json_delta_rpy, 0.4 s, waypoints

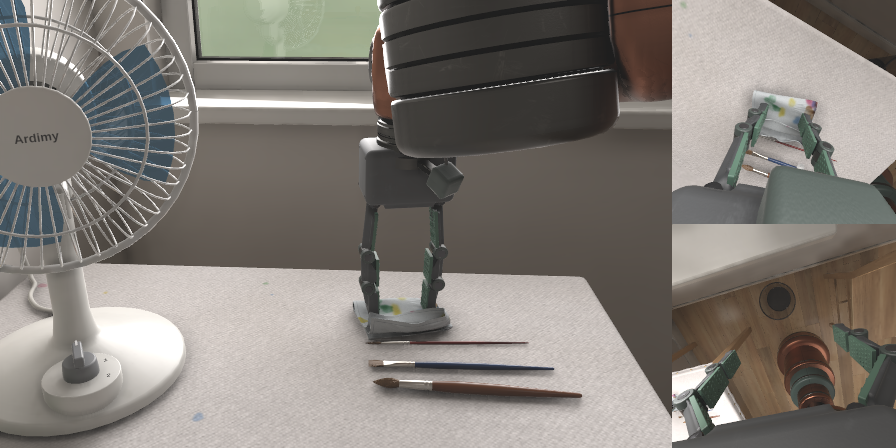R 606 34 260, 0 0 -100, 0 -100 0, 138. L 343 640 31, 0 0 -100, 18 -98 0, 53. Camera -321 668 395, 92 7 -38, 7 -100 0

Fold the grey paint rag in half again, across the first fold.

{"right": {"position": {"x": -0.1, "y": 0.0, "z": -0.2}}, "left": {"position": {"x": -31.3, "y": -6.5, "z": 0.3}, "rotation": {"roll": 0.0, "pitch": 0.1, "yaw": 0.0}}}
